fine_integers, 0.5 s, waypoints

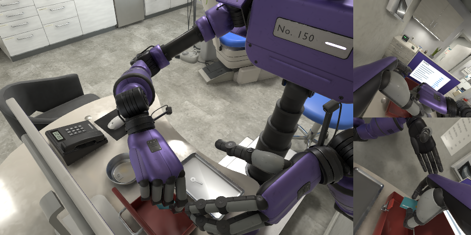R 792 -39 128, 23 26 -94, 16 94 31, 26, tips 29 46 196, 29 117 198, 11 79 110, -18 75 98, -39 73 89. L 730 61 328, 31 -89 -32, -93 -35 8, 168, tips 26 18 216, 37 -182 218, 7 -183 219, -22 -184 213, -49 -181 180. Camera 1022 235 828, -51 -52 -68, -72 70 1
79246,-3910,12771,2905,28879,4288,2552,2883,4613,19619,2884,11687,19799,1132,7884,10953,-1777,7526,9803,-3856,7295,8920,72982,6126,32830,17636,-11409,11856,16800,2624,1847,21620,3686,-18234,21832,697,-18292,21926,-2194,-18399,21274,-4912,-18075,18002

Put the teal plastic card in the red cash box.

79562,-3906,9208,2584,28693,4333,1009,2986,5472,19391,3001,10920,19527,1136,7805,11008,-1820,7584,9758,-3738,7210,8981,72948,6095,32865,17596,-11434,11857,16800,2623,1847,21620,3688,-18233,21832,697,-18291,21926,-2195,-18398,21274,-4913,-18074,18003
